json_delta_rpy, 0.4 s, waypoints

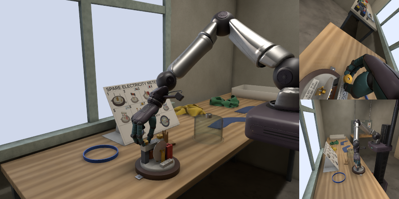R 431 316 114, 0 0 -100, 15 99 0, 16, tips 11 31 124, 23 61 125, 6 63 125, -10 43 56, -22 41 51. Base. Camera -126 844 439, 69 -69 -21, -71 -71 -2

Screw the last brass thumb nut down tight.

{"arm": {"position": {"x": 1.7, "y": 0.6, "z": 1.2}, "rotation": {"roll": -0.1, "pitch": -0.4, "yaw": -7.9}, "grip": 0.00, "thumb": {"thumb_x": 9.2, "thumb_y": 25.1, "thumb_z": -9.0}, "index": {"index_x": -1.9, "index_y": -10.9, "index_z": -3.8}, "middle": {"middle_x": -0.3, "middle_y": -9.4, "middle_z": -4.7}, "ring": {"ring_x": -0.2, "ring_y": 0.4, "ring_z": -0.2}, "little": {"little_x": 0.4, "little_y": 0.0, "little_z": 0.0}}}
